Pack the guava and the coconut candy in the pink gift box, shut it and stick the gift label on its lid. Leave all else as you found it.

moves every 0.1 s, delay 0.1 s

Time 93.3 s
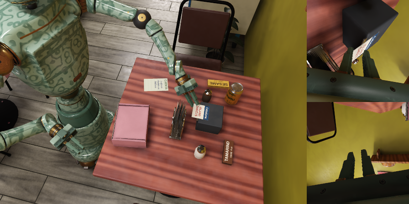C556 R420741346581511443557501582016e334696333 L554746411549552430562423486000e484678492

hold
hold
L500503498501499500500
L500503498505499499500
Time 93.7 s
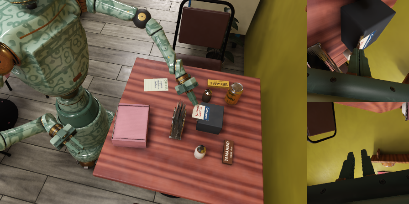C556 R420741346581511443557501582016e334696333 L554746411549552430562423486000e484678493

L500503498508500499500
L500502497509500499500
L500502497509500498500
L500502498507500498500
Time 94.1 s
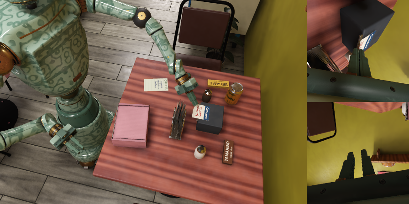C556 R420741346581511443557501582016e334696333 L554745411550558436561424479000e484675490

L500501498506500499500
L500500498506500499500
L500500498505500499500
L500499499
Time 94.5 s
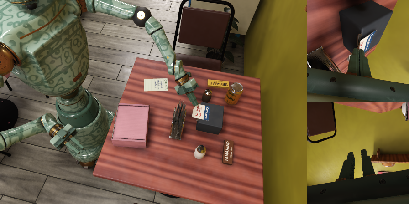C556 R420741346581511443557501582016e334696333 L554745410551562441560425473000e484672488

L500498499
L500497499
L500496499
hold
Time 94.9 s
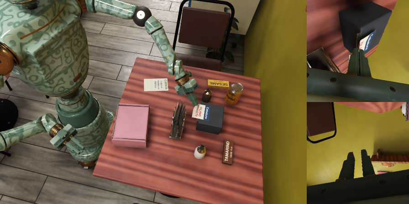C556 R420741346581511443557501582016e334696333 L554744410552563443560425471000e484670487

hold
hold
L500499499502500499500e500501500
L500498499504500499500e500500499
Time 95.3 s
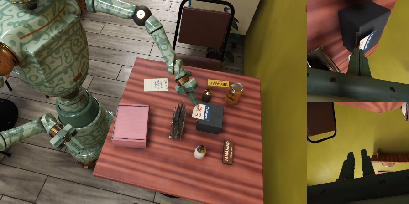C556 R420741346581511443557501582016e334696333 L554744410552563443559425471000e484670487

L500497500505500499500e500499499
L500496499504500499500
L499497499504500499500
L499497499504500499500e500500499
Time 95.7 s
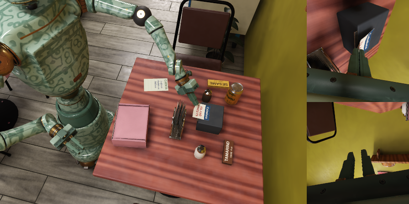C556 R420741346581511443557501582016e334696333 L554743409553566447558426466000e484670486

L500497499e499502502
L500497500501500499500e500502502
L500496500e500501503
L499497499e501502503
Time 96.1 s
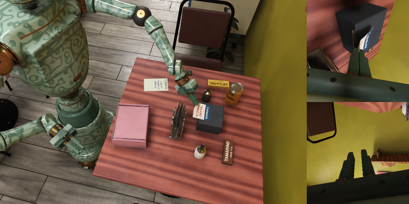C556 R420741346581511443557501582016e334696333 L554741409554567449557427463000e484670487

Le500502502
hold
hold
hold
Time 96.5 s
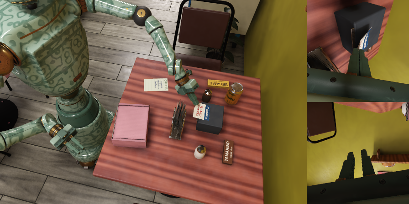C556 R420741346581511443557501582016e334696333 L554741409554567449557427463000e484671487

L500489501
L500476501499500500500e504490513
L500461502e506483518
L499452503498499501500e505474519
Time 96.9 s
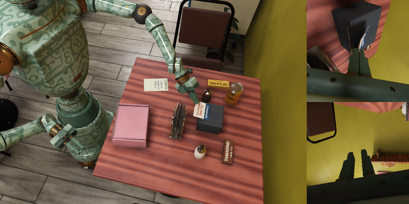C556 R420741346581511443557501582016e334696333 L554734409554567449557427464000e486666492

L493448502497498501500e504468519
L484449500496498500500
L470458497495498500500
L459468495494497500500
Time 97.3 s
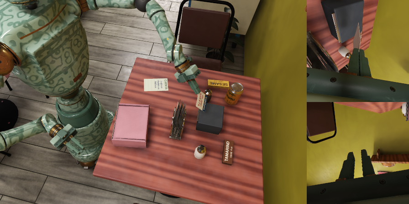C556 R420741346581511443557501582016e334696333 L549713410555565447559425469000e487654501

L451479493493497501500
L447488492493497501500
L446496492494497500500
L446502491494498500500
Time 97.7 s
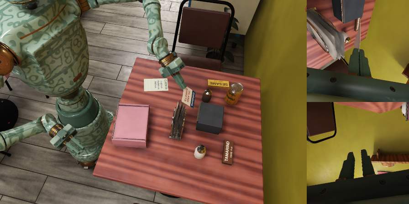C556 R420741346581511443557501582016e334696333 L528705407557560443560423479000e487653507

L446509491495498500500e501512493
L447516491496498501500e500514485
L450521491496498501500e500520482
L451525491496498500500e499525479
